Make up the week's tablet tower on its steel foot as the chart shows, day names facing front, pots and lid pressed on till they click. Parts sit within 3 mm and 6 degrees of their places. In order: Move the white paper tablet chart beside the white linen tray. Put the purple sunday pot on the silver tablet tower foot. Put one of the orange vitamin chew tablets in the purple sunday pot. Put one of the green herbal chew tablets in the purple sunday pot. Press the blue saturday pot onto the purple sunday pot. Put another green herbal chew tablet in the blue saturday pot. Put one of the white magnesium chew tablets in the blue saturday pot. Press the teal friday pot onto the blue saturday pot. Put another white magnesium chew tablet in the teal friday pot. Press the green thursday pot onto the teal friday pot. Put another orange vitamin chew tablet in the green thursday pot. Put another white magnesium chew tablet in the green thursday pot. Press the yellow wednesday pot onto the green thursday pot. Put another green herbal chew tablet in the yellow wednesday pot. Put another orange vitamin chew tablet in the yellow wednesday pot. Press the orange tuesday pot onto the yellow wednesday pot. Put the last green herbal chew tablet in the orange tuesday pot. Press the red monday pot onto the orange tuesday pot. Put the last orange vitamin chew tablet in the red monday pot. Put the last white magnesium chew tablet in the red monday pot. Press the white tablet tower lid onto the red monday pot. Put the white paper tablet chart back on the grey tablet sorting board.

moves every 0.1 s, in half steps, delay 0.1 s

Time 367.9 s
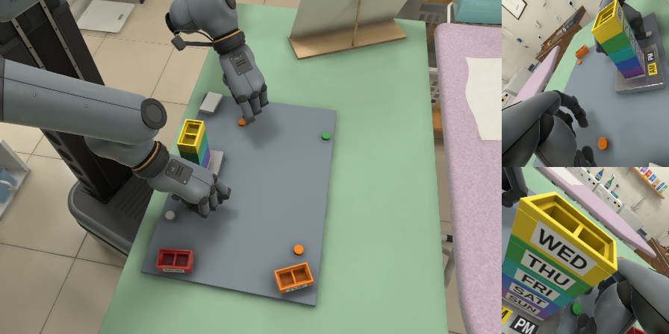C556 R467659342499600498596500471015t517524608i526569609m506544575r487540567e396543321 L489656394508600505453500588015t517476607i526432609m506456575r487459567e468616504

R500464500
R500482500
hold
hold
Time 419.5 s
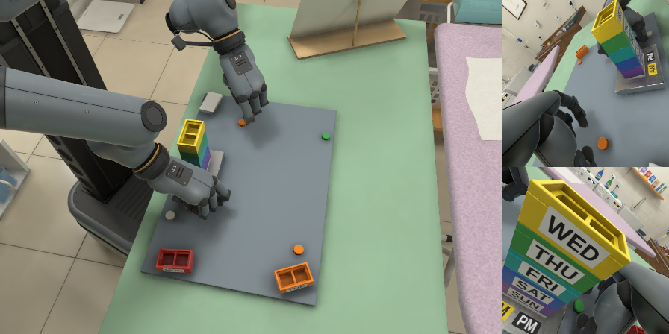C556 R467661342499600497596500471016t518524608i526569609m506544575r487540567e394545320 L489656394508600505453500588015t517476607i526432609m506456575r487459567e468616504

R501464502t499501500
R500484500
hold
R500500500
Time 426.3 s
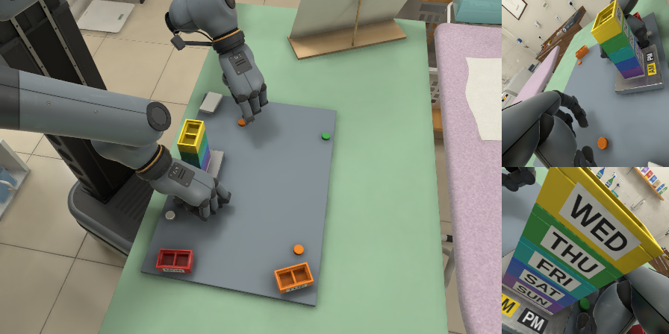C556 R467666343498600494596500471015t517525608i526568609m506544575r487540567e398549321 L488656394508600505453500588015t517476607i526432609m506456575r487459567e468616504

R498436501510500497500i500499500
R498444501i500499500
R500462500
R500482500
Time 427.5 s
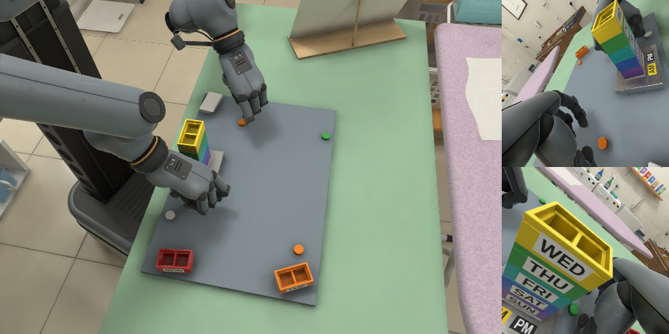C556 R467661342498600494596500471015t517524608i526568609m506544575r487540567e396543321 L488656394508600505453500588015t517476607i526432609m506456575r487459567e468616504

R498528501496500500500
R498518501
R498514501
hold
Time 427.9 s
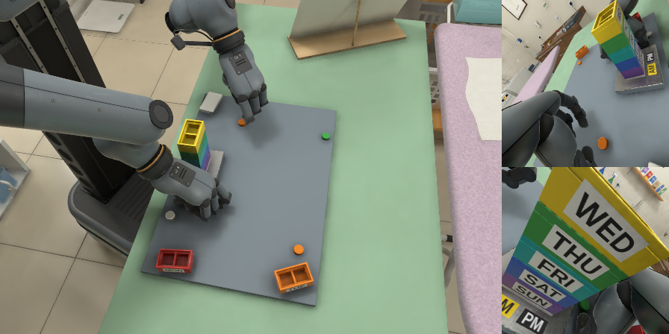C556 R467666342497600491596500471015t517524608i526568609m506544575r487540567e399548322 L488656394508600505453500588015t517476607i526432609m506456575r487459567e468616504

hold
hold
R499494498504498500500
R499476498511498498500i500501501
R501450497512500497500
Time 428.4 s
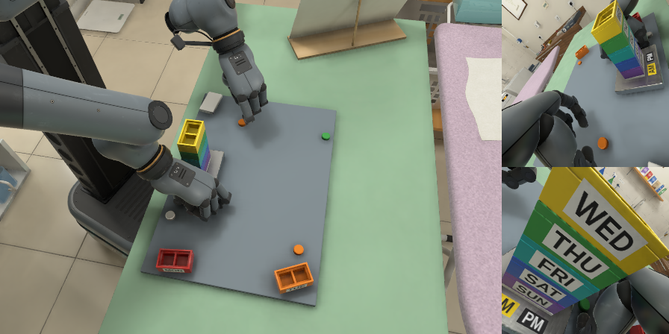C556 R467666343498600493596500471015t517524608i526568609m506544575r487540567e398548321 L488656394508600505453500588015t517476607i526432609m506456575r487459567e468616504

R498438501511500498500
R498446501506500499500
R498462501e492468507
R502482499
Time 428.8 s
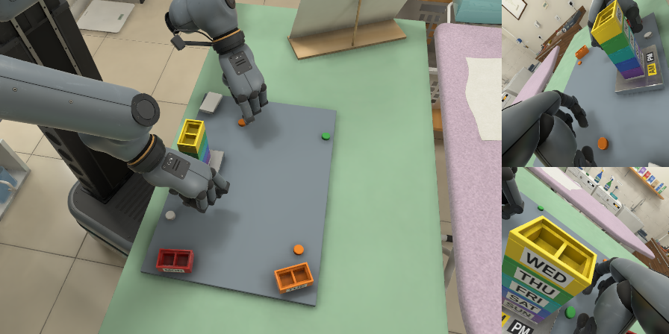C556 R467655343499600500596501472015t517524608i526568609m506544575r487540567e393540321 L488656394508600505453500588015t517476607i526432609m506456575r487459567e468616504

hold
R500500500500500500500
hold
hold
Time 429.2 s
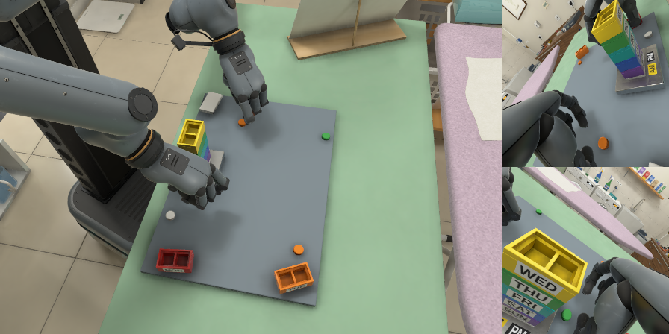C556 R467653342499600500596501471015t517524608i526568609m506544575r487540567e392537321 L489656394508600505453500588015t517476607i526432609m506456575r487459567e468616504

R498518501496500500500
R501536502492500502500
R501550502490500503500
R501552502489500502500
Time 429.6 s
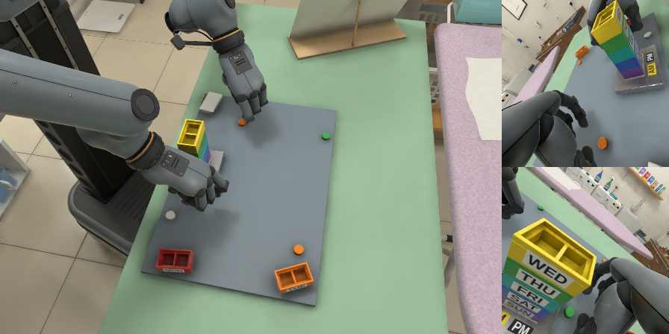C556 R467656343499600497596501471015t517524608i526569609m506544575r487540567e394540321 L488656394508600505453500588015t517476607i526432609m506456575r487459567e468616504

R498544501491500501500
R500528500
R500518500
R498514501498500501500
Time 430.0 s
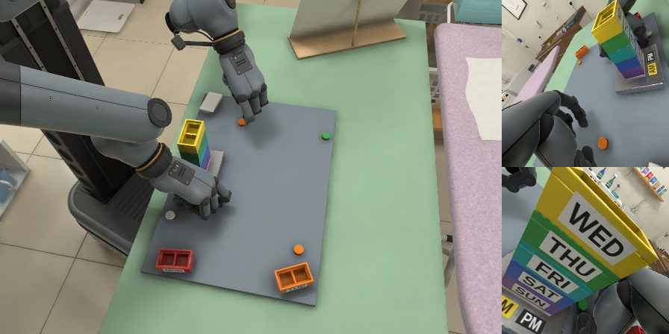C556 R467666342498600491596500472015t517524608i526569609m506544575r487540567e399548322 L488656394508600505453500588015t517476607i526432609m506456575r487459567e468616504

R498510501
hold
Ri500500501
hold
R497506499
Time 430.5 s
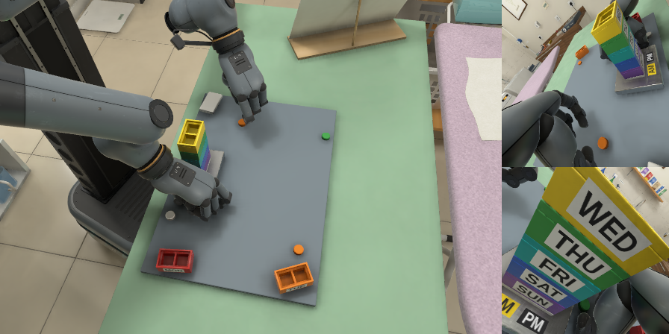C556 R467666343498600491596500471015t517525607i526568608m506544575r487540567e399549322 L488656394508600505453500588015t517476607i526432609m506456575r487459567e468616504

R497494499506500499500
R497476499512500497500
R498450497512500497500
R499438498510500497500
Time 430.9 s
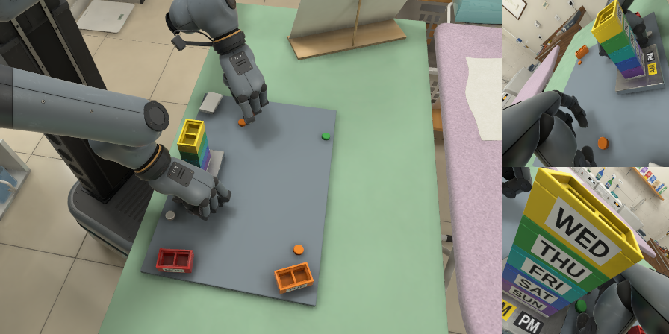C556 R467663343499600496596500471015t517524608i526568609m506544575r487540567e397547321 L489656394508600505453500588015t517476607i526432609m506456575r487459567e468616504

R500446500506500499500e481454504
R501464502e492466507
R501482502e495482503
R500494500e498494501
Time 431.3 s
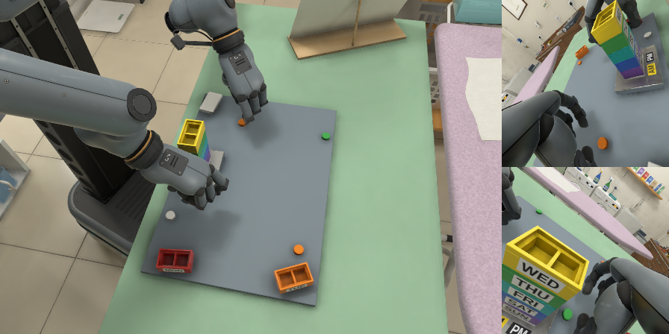C556 R467653343500600500596500471015t517524608i526568609m506544575r487540567e392538321 L488656394508600505453500588015t517476607i526432609m506456575r487459567e468616504

R499500498e500498500
Re503502501
hold
hold
R501516502496500500500
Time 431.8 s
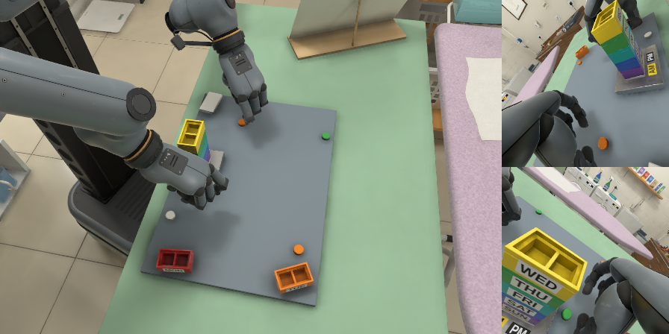C556 R467653342499600500596501471015t517524608i526568609m506544575r487540567e392537321 L488656394508600505453500588015t517476607i526432609m506456575r487459567e468616504

R501534502491500501500
R501548502489500502500
R501552502490500503500
R501544502494500501500
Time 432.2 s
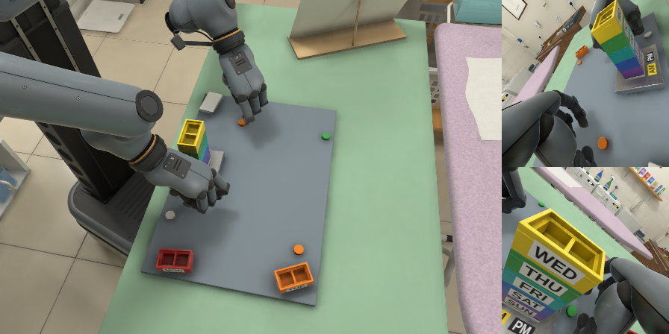C556 R467659343499600495596500471015t517524608i526568609m506544575r487540567e396543321 L488656394508600505453500588015t517476607i526432609m506456575r487459567e468616504

R501530502496500500500
R498518501
R498512501
R497510499
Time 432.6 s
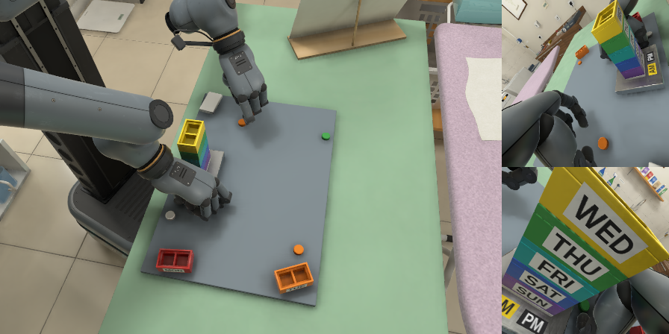C556 R467666343498600491596500471015t517524608i526568609m506544575r487540567e399548322 L488656394508600505453500588015t517476607i526432609m506456575r487459567e468616504

hold
hold
R497492499504500500500
R497474499511500498500
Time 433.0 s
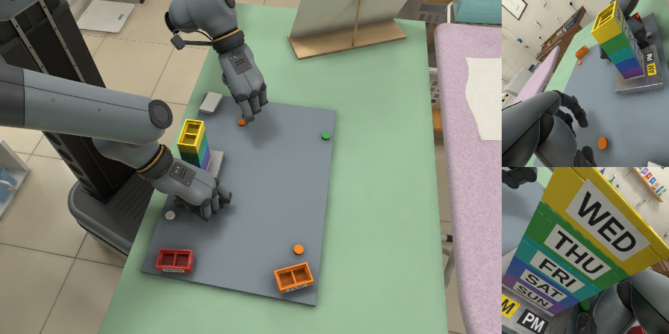C556 R467666343498600491596499471015t517524607i526568608m506544575r487540567e399549322 L488656395508600505453500588015t517476607i526432609m506456575r487459567e468616504

R501452497512500497500e478456499
R499438498511500498500
R500444500506500499500
R498464501
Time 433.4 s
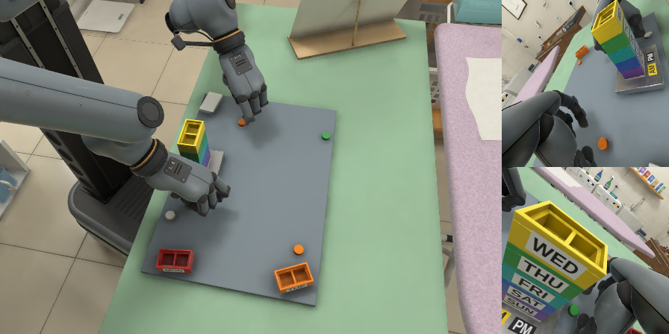C556 R467658342499600499596500471015t517524608i526568609m506544575r487540567e394541321 L488656394508600505453500588015t517476607i526432609m506456575r487459567e468616504

R500482500
hold
hold
hold
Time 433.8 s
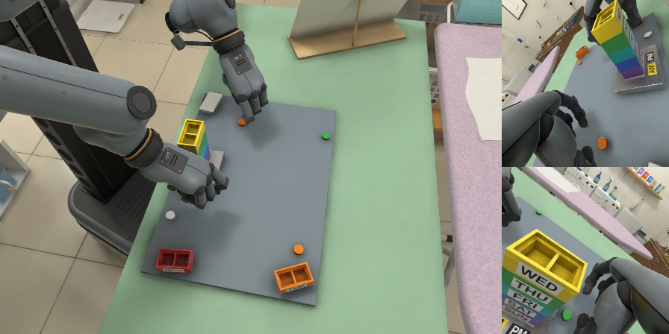C556 R467653342500600500596500471015t517524608i526568609m506544575r487540567e392537321 L488656394508600505453500588015t517476607i526432609m506456575r487459567e468616504

R501516502496500500500
R501536502491500501500
R500550500490500503500
R500554500490500503500
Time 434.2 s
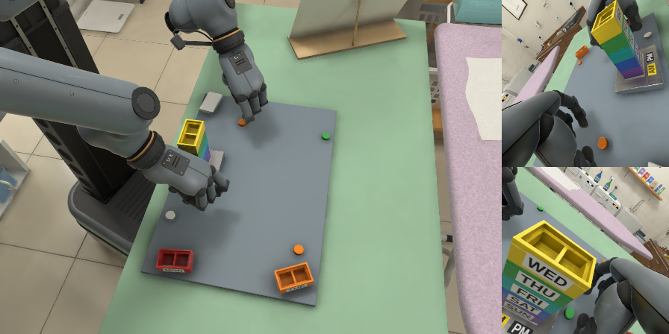C556 R467656343499600497596500471015t517524608i526568609m506544575r487540567e394540321 L488656394508600505453500588015t517476607i526432609m506456575r487459567e468616504

R498544501491500501500
R499530503
R501518502497500499500
R500514500
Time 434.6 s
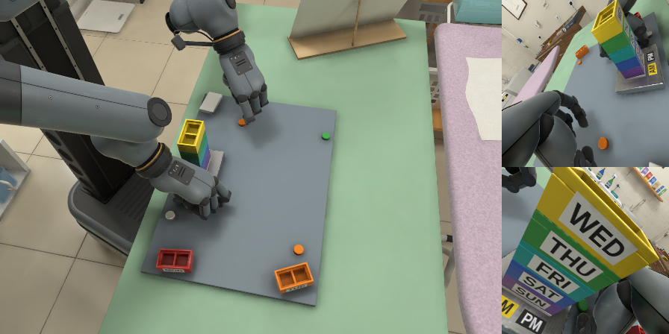C556 R467666343498600491596500471015t517524608i526568609m506544575r487540567e399548322 L488656394508600505453500588015t517476607i526432609m506456575r487459567e468616504

R497510499
hold
hold
R497494499505500501500
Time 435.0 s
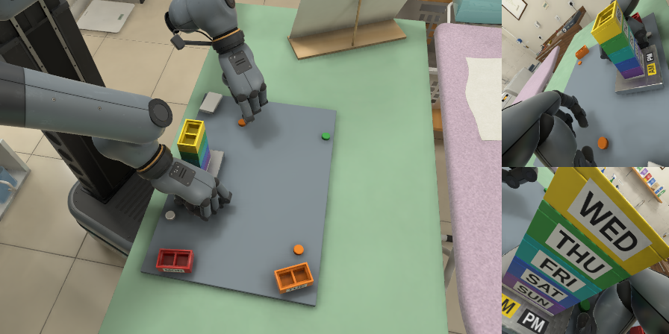C556 R467666343498600491596499471015t517524607i526568608m506544575r487540567e399549322 L488656395508600505453500588015t517476607i526432609m506456575r487459567e468616504

R499476498512500500500
R501452497512500497500
R497438499511500498500e476446503
R500444500506500499500
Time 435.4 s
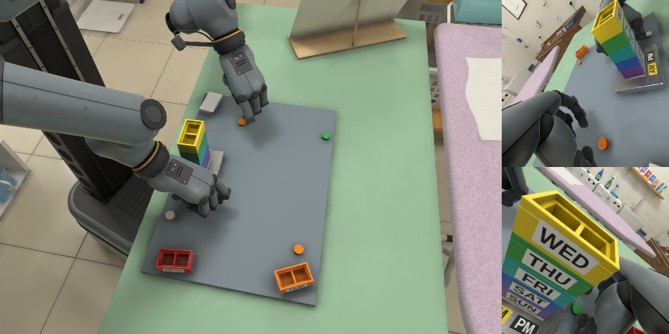C556 R467660342499600498596500471015t517524608i526568609m506544575r487540567e396544321 L489656394508600505453500588015t517476607i526432609m506456575r487459567e468616504

R501462502
R500482500
hold
hold
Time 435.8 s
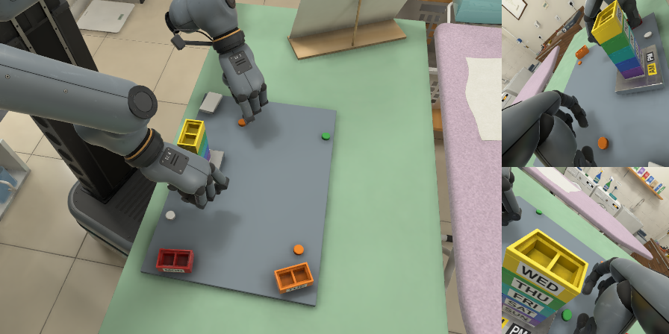C556 R467653343499600500596501471015t517524608i526568609m506544575r487540567e393537322 L488656394508600505453500588015t517476607i526432609m506456575r487459567e468616504

hold
R501516502496500500500
R501534502492500502500
R499550503490500503500
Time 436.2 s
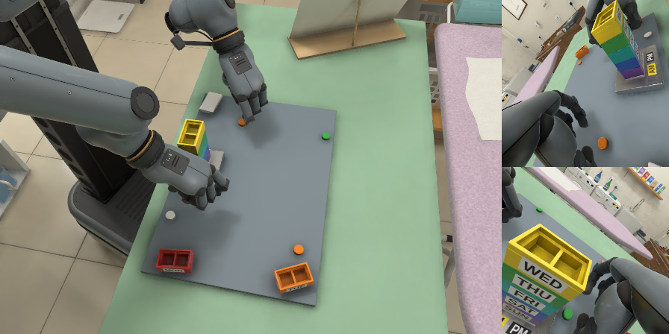C556 R467655343499600498596500471015t517524608i526568609m506544575r487540567e394538322 L488656394508600505453500588015t517476607i526432609m506456575r487459567e468616504

R500554500489500502500
R500544500
R498528501496500500500
R498518501
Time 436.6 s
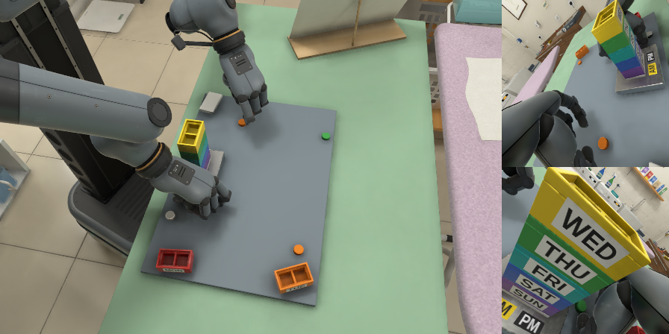C556 R467665342497600492596500471015t517524608i526568609m506544575r487540567e399546322 L489656394508600505453500588015t517476607i526432609m506456575r487459567e468616504

R500514500
hold
hold
hold
R497494499504500500500
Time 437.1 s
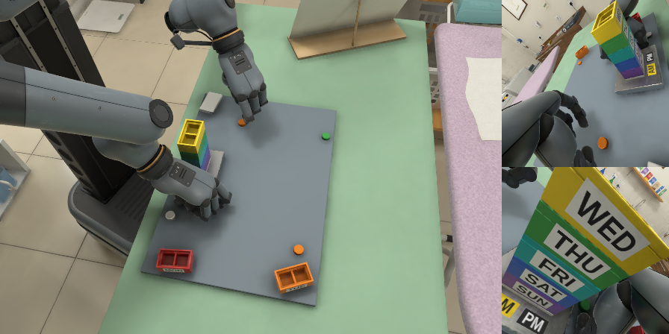C556 R467666343498600491596500471015t517524607i526568608m506544575r487540567e400548322 L488656395508600505453500588015t517476607i526432609m506456575r487459567e468616504

R497476499511500498500
R499452498512500497500
R499436498510500497500
R500444500506500499500
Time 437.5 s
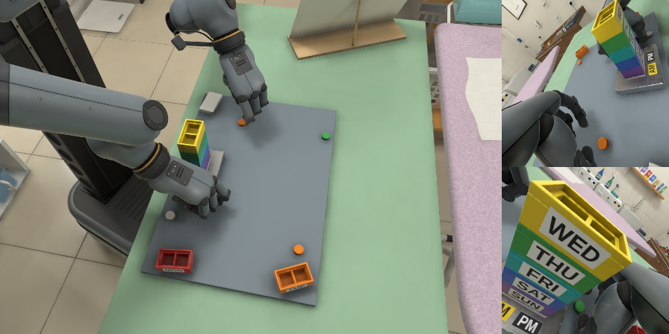C556 R467661342499600497596500471015t517524608i526568609m506544575r487540567e396544321 L489656394508600505453500588015t517476607i526432609m506456575r487459567e468616504

R501464502e495468508
R503482501e501480506
Re502490503
hold
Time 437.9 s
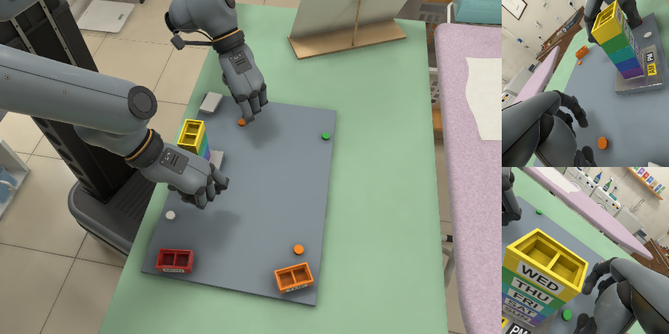C556 R467653343500600500596500471015t517524608i526568609m506544575r487540567e393537322 L488656394508600505453500588015t517476607i526432609m506456575r487459567e468616504

R497500499
R497502499
R498516501496500500500
R501534502492500502500
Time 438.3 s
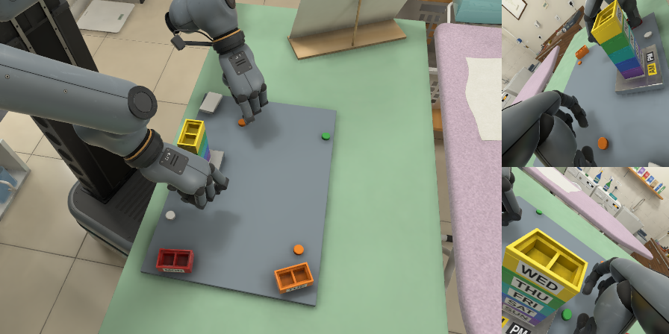C556 R467653342499600500596501471015t517524608i526568609m506544575r487540567e393537322 L488656394508600505453500588015t517476607i526432609m506456575r487459567e468616504

R500548500489500502500
R500554500489500502500
R498544501492500502500
R498530501496500500500
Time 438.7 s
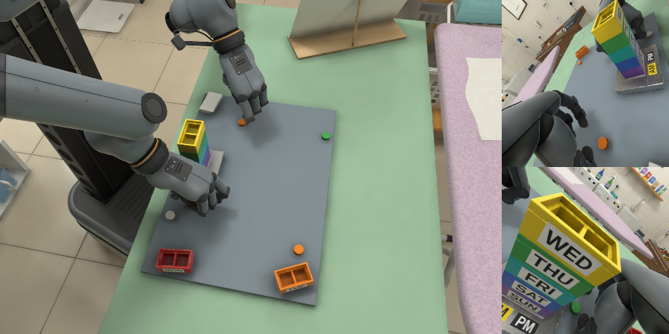C556 R467662342498600493596500471015t517524608i526568609m506544575r487540567e398544322 L488656394508600505453500588015t517476607i526432609m506456575r487459567e468616504

R500518500
R500512500
R498510501
hold
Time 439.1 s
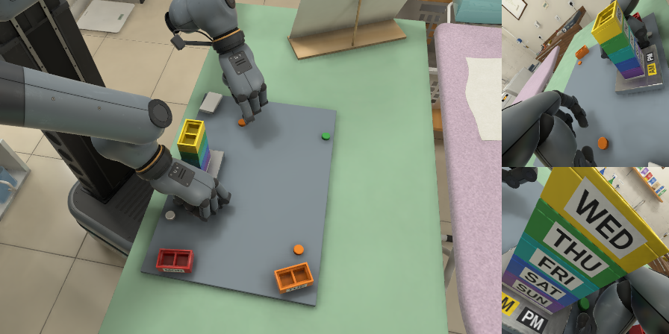C556 R467666342498600491596499471015t517524607i526568609m506544575r487540567e399548322 L488656394508600505453500588015t517476607i526432609m506456575r487459567e468616504

hold
R498494501504500500500
R497476499509500499500i500501501
R501450497511500498500
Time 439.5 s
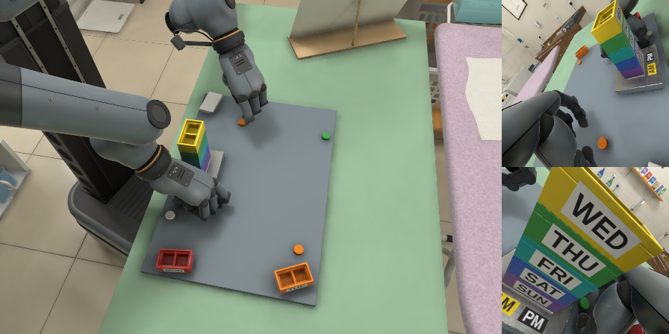C556 R467665343498600493596500471015t517524608i526568609m506544575r487540567e399548322 L488656394508600505453500588015t517476607i526432609m506456575r487459567e468616504

R500436500511500498500
R498446501
R500464500e492466507
R502482499502500499500
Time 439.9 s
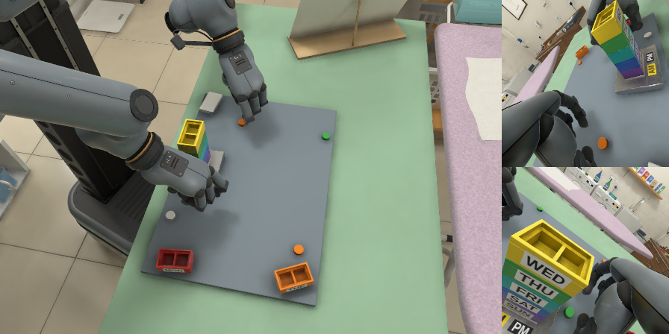C556 R466654342499600499596500471015t517524608i526568609m506544575r487540567e393539321 L488656394508600505453500588015t517476607i526432609m506456575r487459567e468616504

hold
R500500500
hold
R500502500
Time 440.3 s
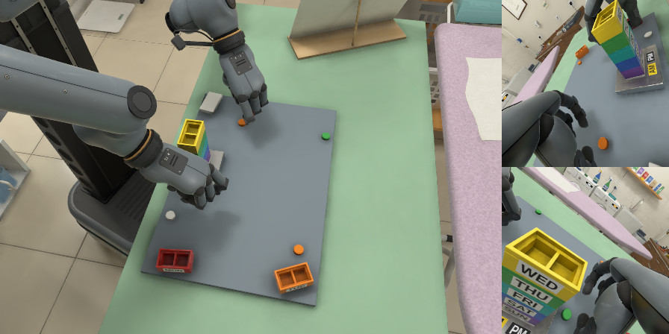C556 R467653342500600500596500471015t517524608i526568609m506544575r487540567e393537322 L488656394508600505453500588015t517476607i526432609m506456575r487459567e468616504

R501516502497500502500
R501534502492500502500
R501548502490500503500
R501554502490500503500
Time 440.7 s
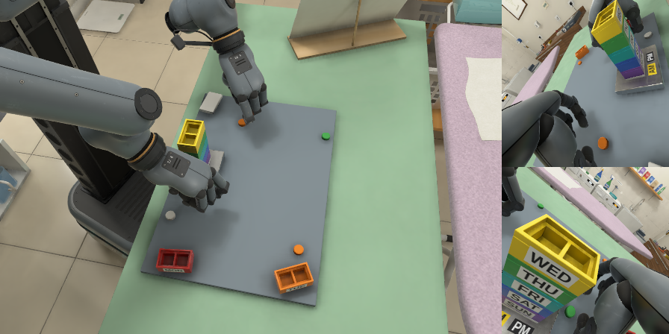C556 R467658343498600496596500471015t517524608i526568609m506544575r487540567e395540322 L488656394508600505453500588015t517476607i526432609m506456575r487459567e468616504

R501544502492500502500
R498530501494500501500
R498518501
R498512501
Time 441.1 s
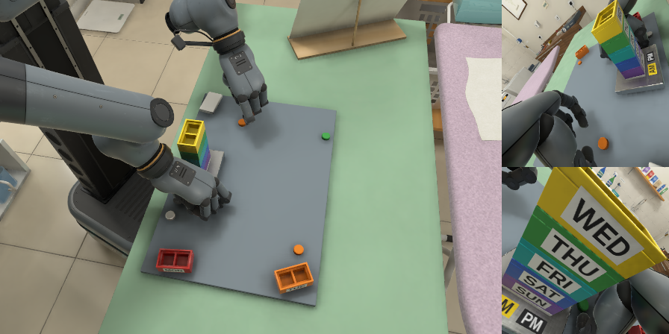C556 R467666342497600491596501471015t517524608i526568609m506544575r487540567e400547322 L488656394508600505453500588015t517476607i526432609m506456575r487459567e468616504

R498510501
hold
hold
R497494499506500499500i500500501
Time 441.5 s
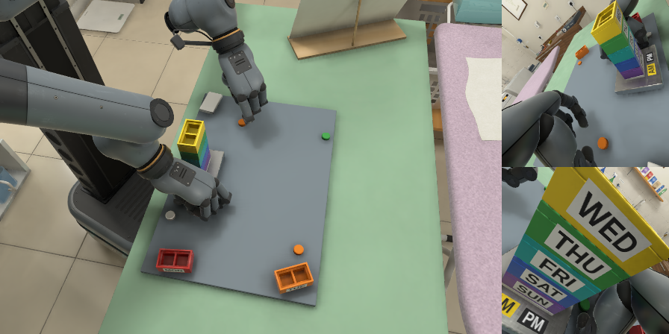C556 R467666343497600491596500471015t517525607i526568608m506544575r487540567e400548322 L488656394508600505453500588015t517476607i526432609m506456575r487459567e468616504

R497476499512500497500
R501450497512500497500
R499436498511500496500
R499446498e464468494
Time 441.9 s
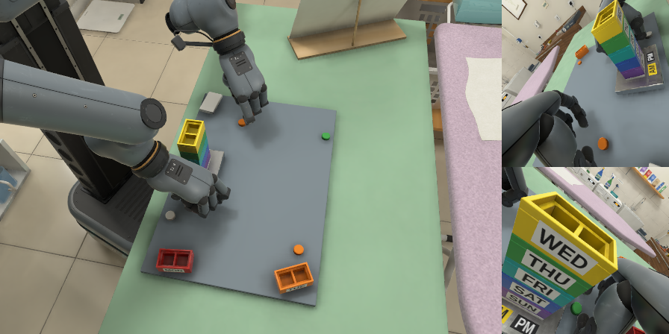C556 R467659342499600498596500471015t517524608i526568609m506544575r487540567e396544321 L488656394508600505453500588015t517476607i526432609m506456575r487459567e468616504

R500464500e474482495
R500482500
R500494500
R500500500
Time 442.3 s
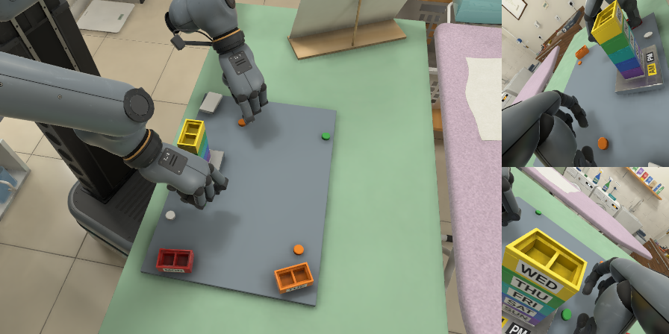C556 R467653342500600500596500471015t517524608i526568609m506544575r487540567e391539320 L488656394508600505453500588015t517476607i526432609m506456575r487459567e468616504

hold
R500502500
R501518502497500502500
R501534502492500502500
R501548502490500503500
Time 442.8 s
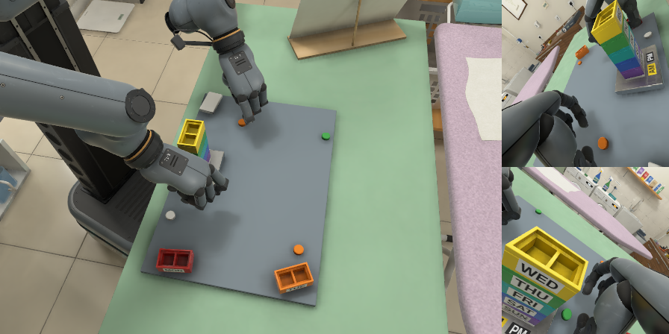C556 R467654343499600499596500471015t517524608i526568609m506544575r487540567e392540320 L488656394508600505453500588015t517476607i526432609m506456575r487459567e468616504

R501554502490500503500
R501544502492500502500
R499528503
R498518501497500499500
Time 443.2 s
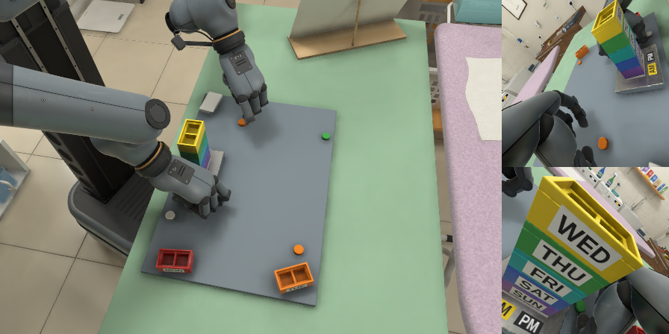C556 R467664343497600493596501471015t517524608i526568609m506544575r487540567e397547321 L489656394508600505453500588015t517476607i526432609m506456575r487459567e468616504

R500514500
R497510499
hold
Ri500501501
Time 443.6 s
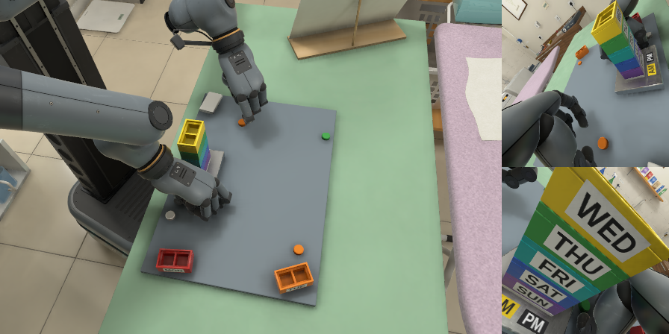C556 R467666343498600491596500471014t517525607i526567608m506544575r487540567e398550321 L488656395509600505453500588015t517476607i526432609m506456575r487459567e468616504

hold
R497506499
R499494498504500500500
R499476498511500498500
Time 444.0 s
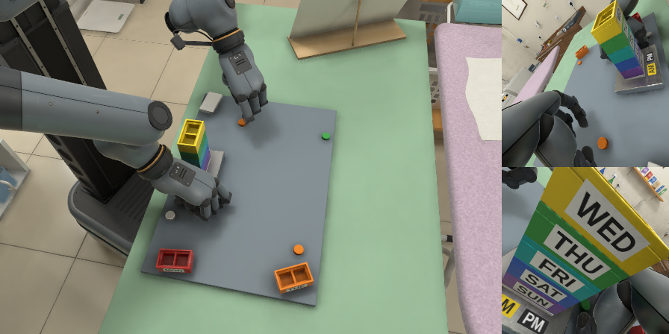C556 R467666343498600492596500471014t517525607i526568609m506544575r487540567e398550321 L488656394508600505453500588015t517476607i526432609m506456575r487459567e468616504

R499452498512500497500
R497436499510500497500
R500444500
R501464502e491464505
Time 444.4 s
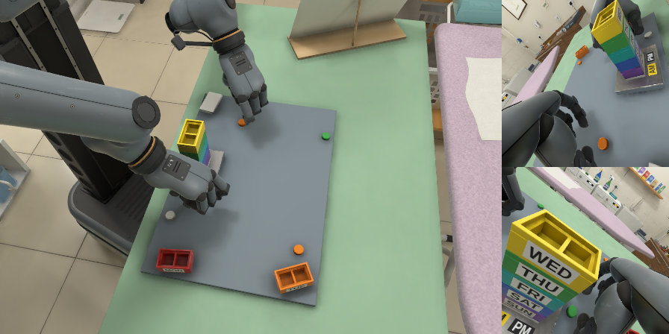C556 R467656343500600499596500471015t517524608i526568609m506544575r487540567e392543320 L488656394508600505453500588015t517476607i526432609m506456575r487459567e468616504

R500482500
hold
hold
R500500500
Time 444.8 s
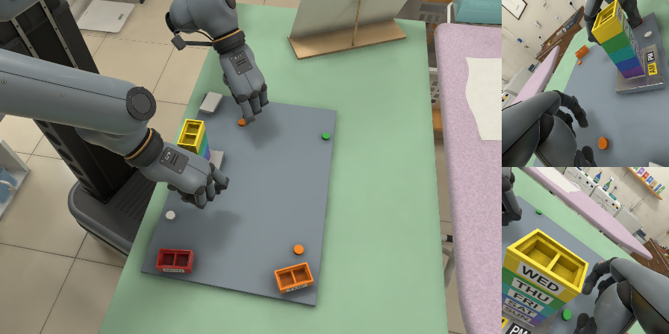C556 R467653343499600499596500471015t517524608i526568609m506544575r487540567e391538321 L489656394508600505453500588015t517476607i526432609m506456575r487459567e468616504

R500502500
R501516502497500502500
R501534502492500502500
R500548500492500502500
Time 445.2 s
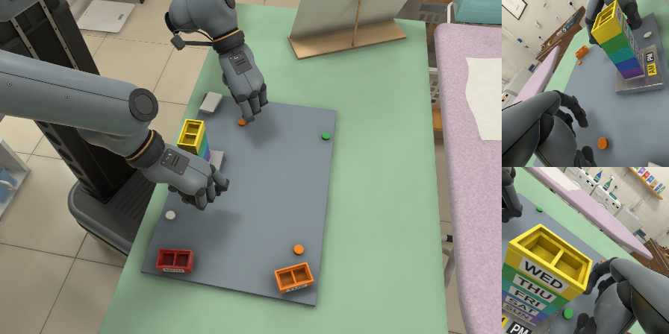C556 R467655343499600498596501471015t517524608i526568609m506544575r487540567e392539321 L488656394508600505453500588015t517476607i526432609m506456575r487459567e468616504

R500554500492500502500
R499544503492500502500
R498530501494500501500
R500518500
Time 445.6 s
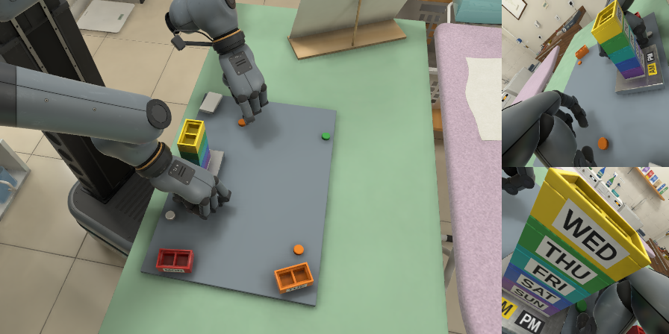C556 R467665343497600492596501471015t517524608i526568609m506544575r487540567e398547321 L488656394508600505453500588015t517476607i526432609m506456575r487459567e468616504

R501514502
R498510501
hold
hold
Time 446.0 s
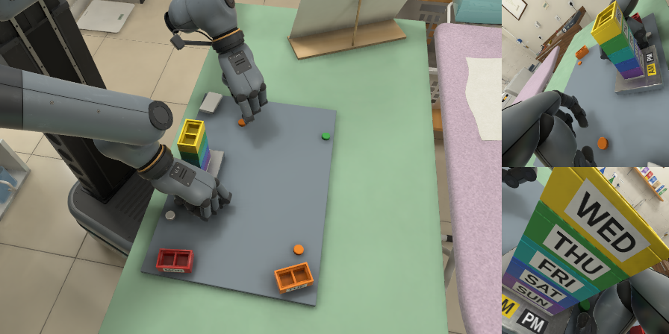C556 R467666343497600491596500471014t517525607i526568608m506544575r487540567e399549321 L488656394509600505453500588015t517476607i526432609m506456575r487459567e468616504

R497492499504500500500
R497476499510500497500
R499452498511500496500
R499436498511498496500
